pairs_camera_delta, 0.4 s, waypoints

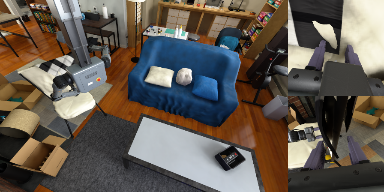R -944 -538 1819, -69 71 -13, -68 -57 47, 50. L -1093 -202 1800, -73 -45 51, 37 37 85, 46. Base. Camera 1310, 5 -67 -74

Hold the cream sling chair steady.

R: position x=+0 y=-1 z=+0 | L: position x=-6 y=-6 z=-10 rotation rx=+0.0 ry=-0.1 rz=+0.1 grip=+1
